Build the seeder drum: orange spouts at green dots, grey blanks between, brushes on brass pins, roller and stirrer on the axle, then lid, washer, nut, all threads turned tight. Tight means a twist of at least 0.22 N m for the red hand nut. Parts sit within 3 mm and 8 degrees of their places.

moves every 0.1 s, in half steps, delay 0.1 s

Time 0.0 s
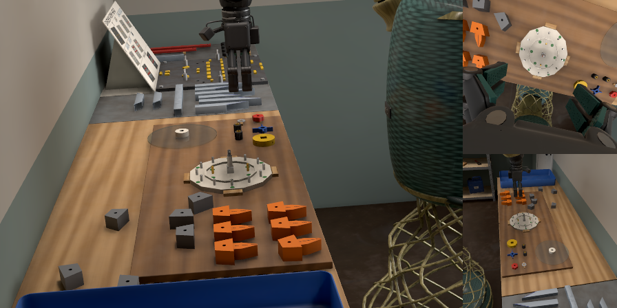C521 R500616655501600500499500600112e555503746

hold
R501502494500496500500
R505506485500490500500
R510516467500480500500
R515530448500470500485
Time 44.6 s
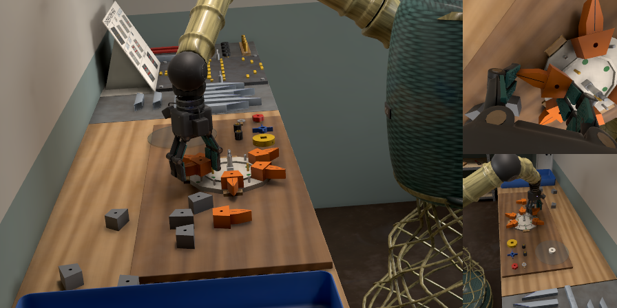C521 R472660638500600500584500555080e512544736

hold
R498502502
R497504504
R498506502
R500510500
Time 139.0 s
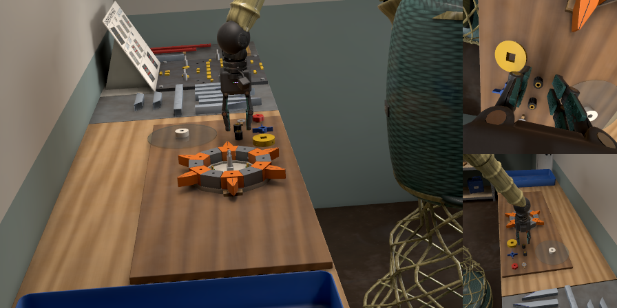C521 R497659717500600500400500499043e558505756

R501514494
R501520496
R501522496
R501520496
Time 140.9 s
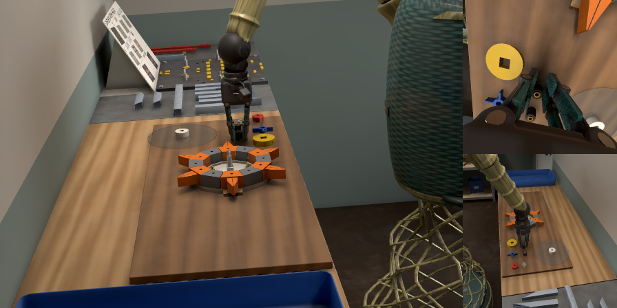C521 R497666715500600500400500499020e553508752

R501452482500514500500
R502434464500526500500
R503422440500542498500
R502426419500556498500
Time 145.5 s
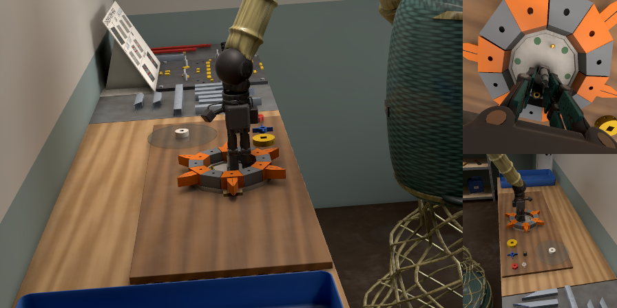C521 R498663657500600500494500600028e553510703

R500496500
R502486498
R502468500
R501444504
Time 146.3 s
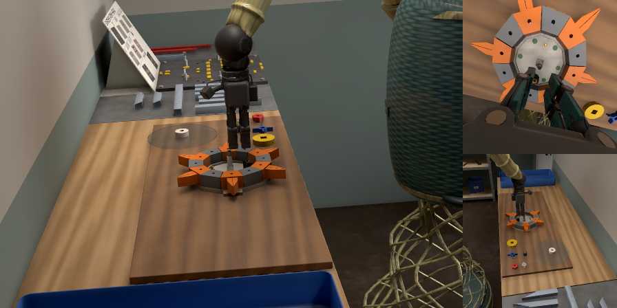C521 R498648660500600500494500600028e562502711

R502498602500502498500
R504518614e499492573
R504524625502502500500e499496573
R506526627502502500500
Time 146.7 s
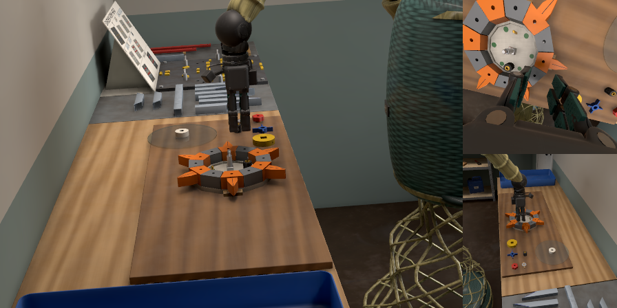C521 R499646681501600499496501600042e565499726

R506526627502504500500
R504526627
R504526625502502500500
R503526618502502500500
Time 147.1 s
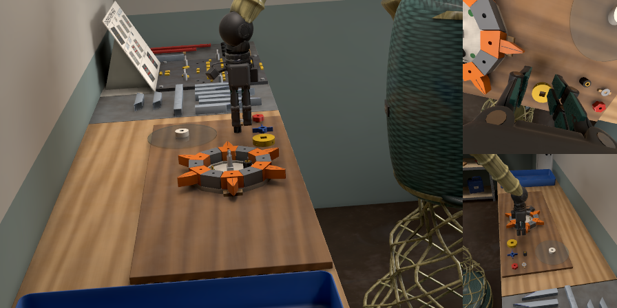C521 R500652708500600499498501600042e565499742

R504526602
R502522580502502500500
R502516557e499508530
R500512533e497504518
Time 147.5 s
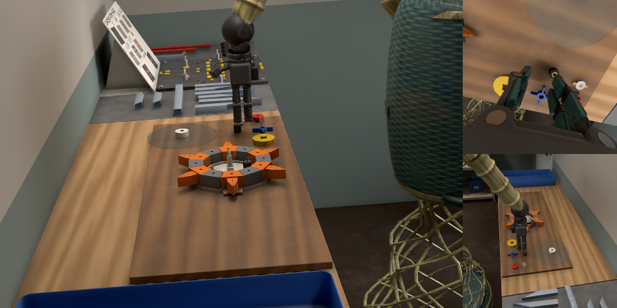C521 R501657730501600499499501600042e565501755

R501508516
hold
hold
hold
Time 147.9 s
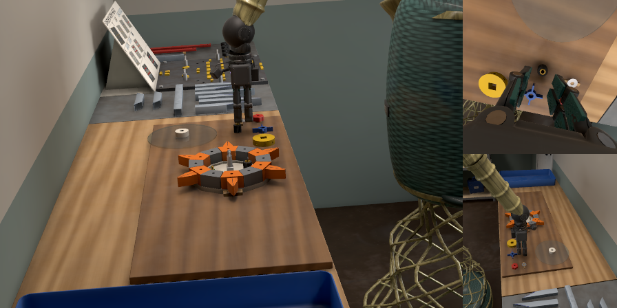C521 R501659735500600500499500600042e564502758

hold
R498504500
R498508500
R498514500
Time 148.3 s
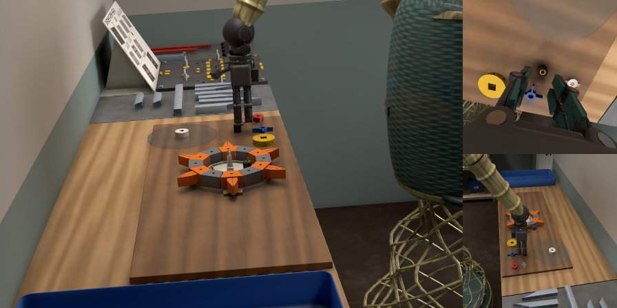C521 R501660735500600500499500600042e563502758

R500518500
R500522500
R500522500
R500516500
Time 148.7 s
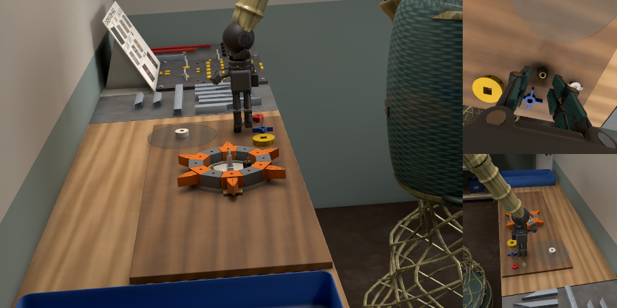C521 R501664735500600500499500600042e560504757

R500510498
R500504498
hold
hold
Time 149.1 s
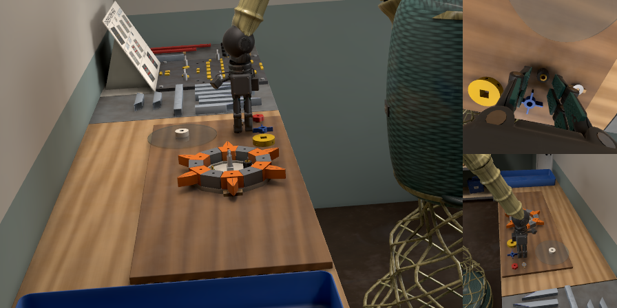C521 R501666735500600500499500600042e558505756

R500500500500500502460
R500500500500500502460
R500500500500500500463
hold
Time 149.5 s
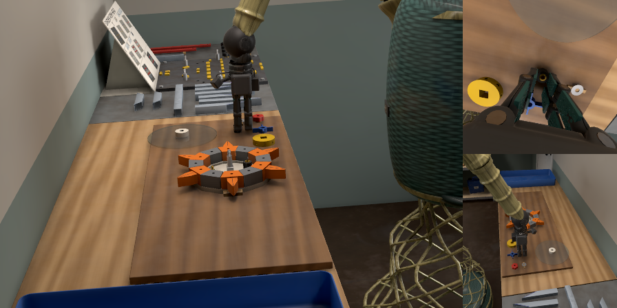C521 R501666735500600500499500600020e558505756

hold
hold
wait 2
R500486498
R501470496
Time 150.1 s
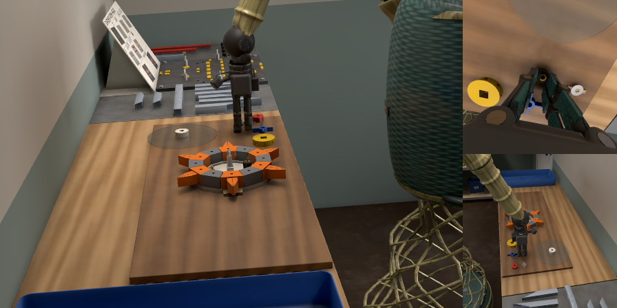C521 R501666735500600500499500600020e558505756

R497444483
R494426466
R489426439
R487442416500498500500e520484467
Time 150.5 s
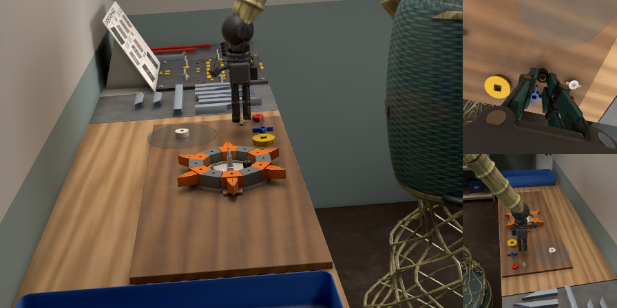C521 R500655731500600500499500600020e566500756

R479466393e495496450
R475484380
R474496371498498500500
R477500368498496500500
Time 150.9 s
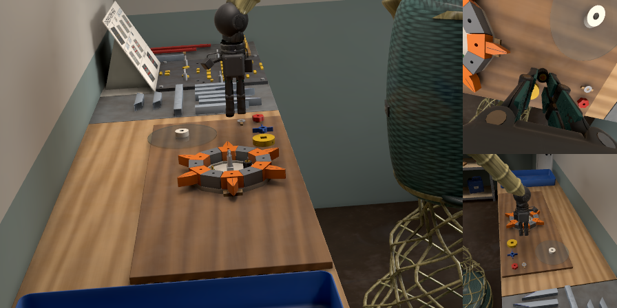C521 R496647710500600501499499600020e567498744

R477502368
R474500371498498500500
R476500372498498500500e468522429
R477502378
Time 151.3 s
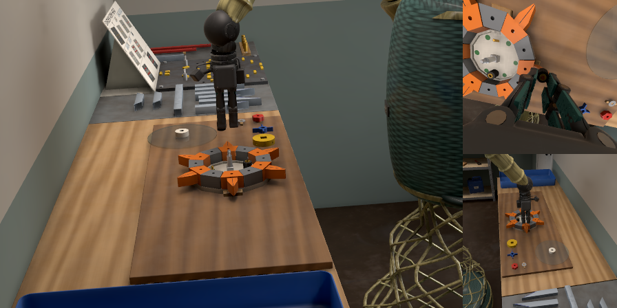C521 R490647682500600501497499600020e561501725

R480504397498498502500
R484510420
R491526448
R495544471
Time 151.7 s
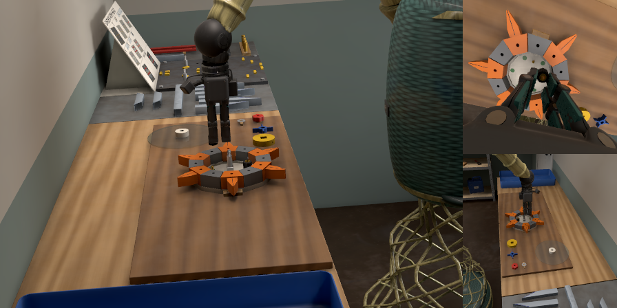C521 R486647660500600501495499600020e556506711

R496542487
R498530498
R500514502
hold
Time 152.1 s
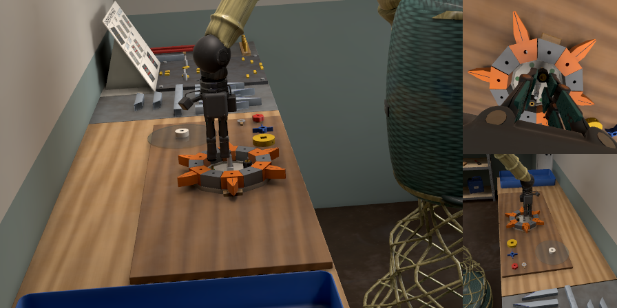C521 R485655656500600500495500600020e551510706

R500500500
hold
hold
R500504500
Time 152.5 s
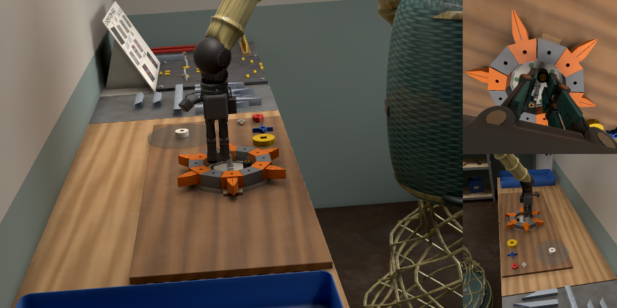C521 R485656656500600500495500600020e551511706

R500508498
R500510498
R500510500
R500510500
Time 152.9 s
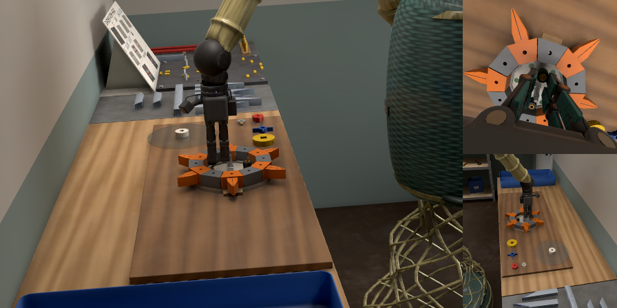C521 R485657656500600500495500600020e550511705

R500510500
R500510500
R502510498
R502508498
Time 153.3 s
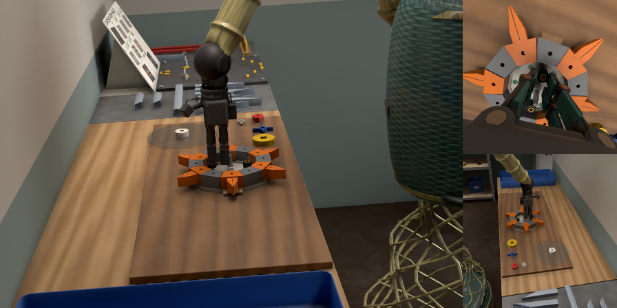C521 R485660656500600500495500600020e549512705

R500508500
R500510500
R500510500
R500510500
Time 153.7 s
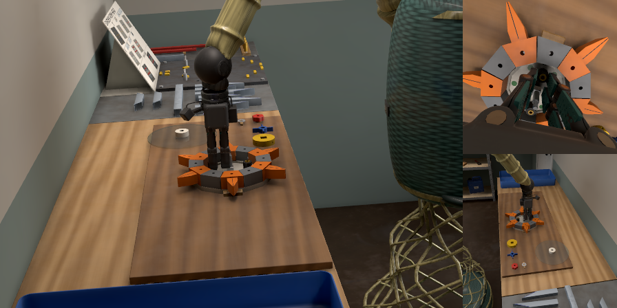C521 R485662656500600500495500600020e548513704

R500508500
hold
R500502500
hold
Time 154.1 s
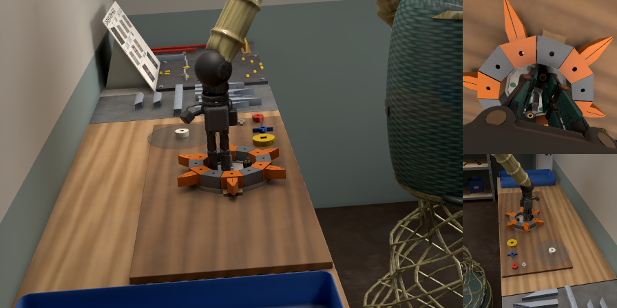C521 R485663656500600500495500600020e547514703

hold
R500500500
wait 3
R500500500500500500510
R500500500500500500508
hold
hold
R500496500
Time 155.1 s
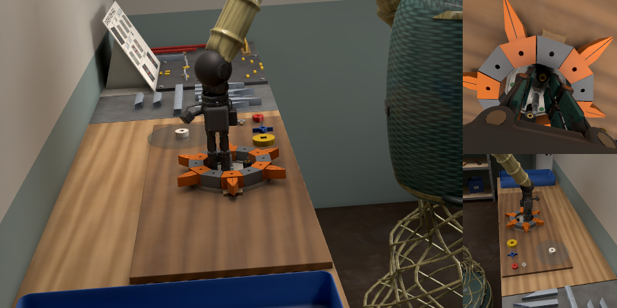C521 R485663656500600500495500600028e547514703

R500486498
R502470500
R504446503
R506434511
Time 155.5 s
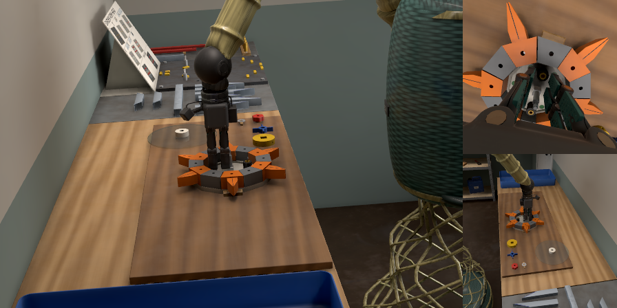C521 R485659656499600500495500600028e551511705

R513438527
R524460547500500500540
R533488567500500500540
R542512585500500498540
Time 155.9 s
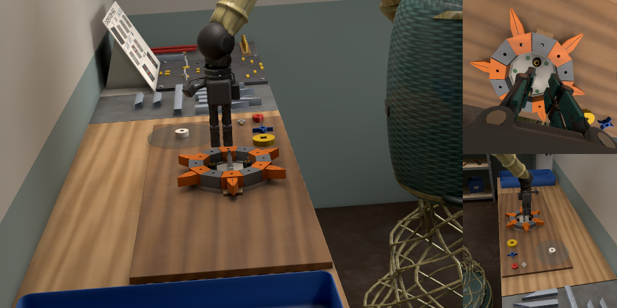C521 R489648663499600500495500600036e559504714

R551524599500500498531
R556530606
R558530608e518486560
R554530605
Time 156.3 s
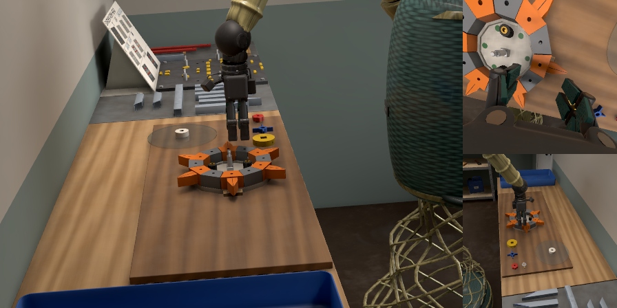C521 R500653685499600499495501600078e563500727

R551532603
R545530587
R537526568
R524520549
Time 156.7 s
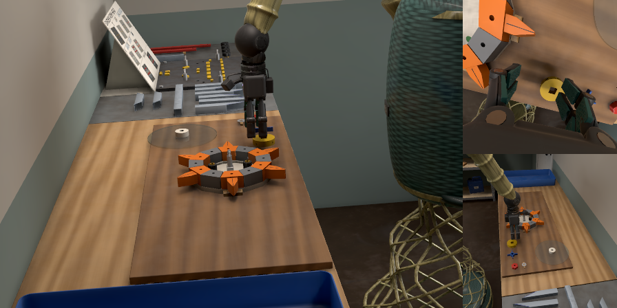C521 R510659703500600499495501600078e565499735

R513512529
R506508511
R502502502
R500500500
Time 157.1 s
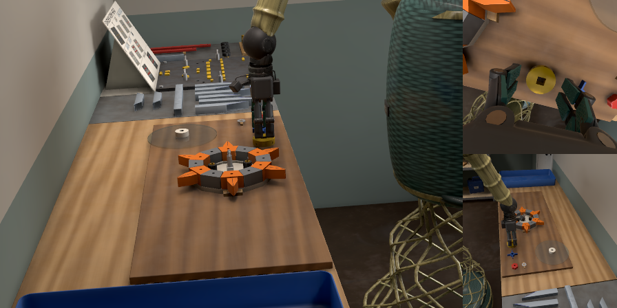C521 R514662710500600499495501600078e565499737

hold
hold
R500506500
R500512502
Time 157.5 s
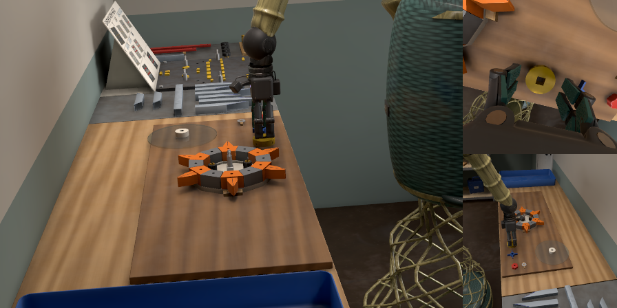C521 R514662711500600500495500600078e565499737

R500520502
R500524502
R500522500
R500516498
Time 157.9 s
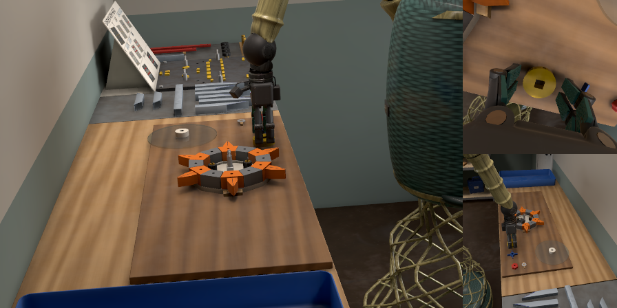C521 R514667711500600500495500600078e560501735

hold
hold
R500500500500502500460
R500500500500502500460
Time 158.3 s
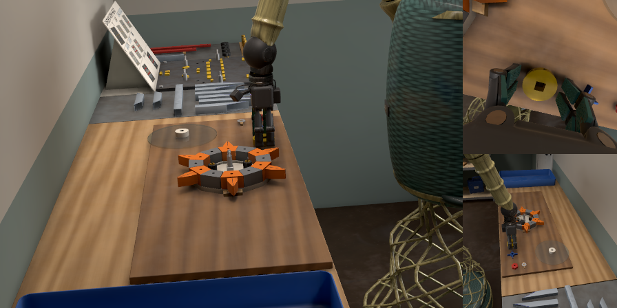C521 R514668711500600500495500600078e559502734

R500500500500500500460
R502500500500500500460
R500500500500500500490
R500500500500500500490
R500500500500500500490
hold
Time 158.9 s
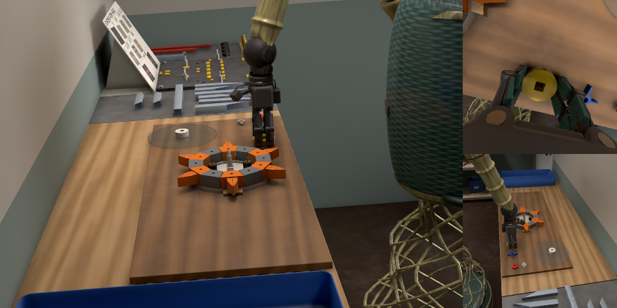C521 R514668711500600500496500600058e559502734

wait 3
R500488498
R499474494
R493450481
R486430465e546476514
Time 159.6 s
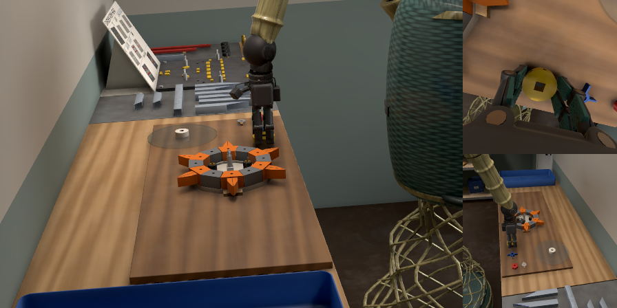C521 R514666711500600500496500600058e562500735

R477426445e542478503
R471434426e525488486
R462452404e501500462
R457474391e479510445
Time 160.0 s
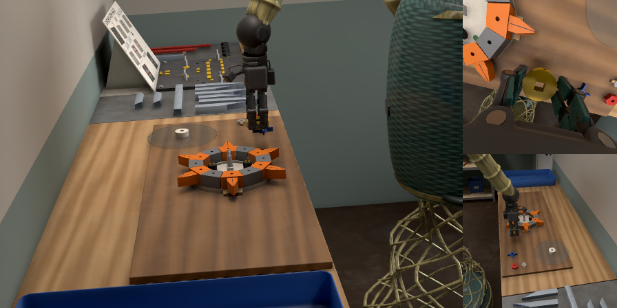C521 R509651699500600500496500600058e570496734

R453492386e467520435
R453500388e463526434
R458500395e465526437
R462500404e469524444
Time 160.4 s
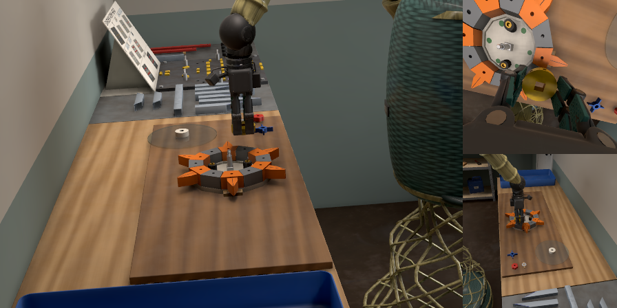C521 R499648676500600501496499600058e565500720

R469500421
R476504443
R486508465
R493510482
